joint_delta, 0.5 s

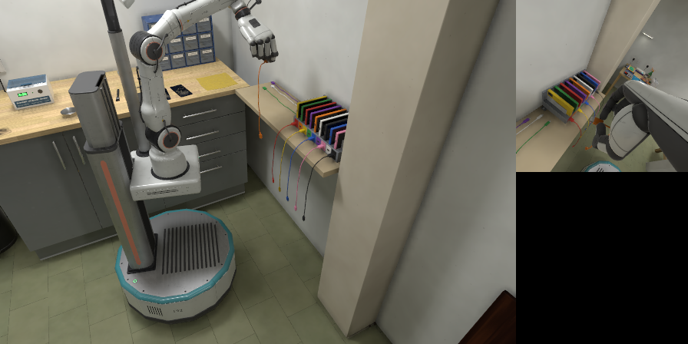R joints -32 -5 83 -78 116 54, 521 120 1208, 16 5 -99, 46 -89 3, 1, tips 25 50 155, 26 81 157, 9 64 89, -14 61 79, -31 59 72. Torso joints 392. Base. Camera 241 -1273 1728, 13 78 -61, 98 -18 -1

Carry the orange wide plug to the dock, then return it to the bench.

R600516676587299721499t501510495i501491495m500500500r500500500l501500500 B500500500
